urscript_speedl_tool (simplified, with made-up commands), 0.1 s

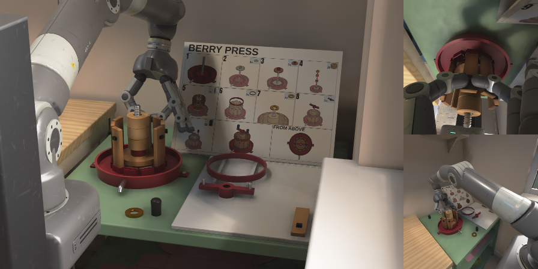R -132 575 1594, -15 92 -35, 96 6 -26, 4, tips 0 -16 158, 30 105 172, 0 11 160, -30 99 175. Base. Camera 683, 0 36 93, 100 -1 0

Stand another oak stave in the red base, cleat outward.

speedl(in_tool([-0.004, -0.001, -0.009, 0.00, 0.00, 0.00]), a=5)
rq_move(244)
set_thumb([0.000, -0.016, 0.005])
set_index([0.000, 0.000, 0.000])
set_middle([0.000, 0.020, 0.005])
set_ring([0.000, 0.000, 0.000])
set_base([0.000, 0.000, 0.00])
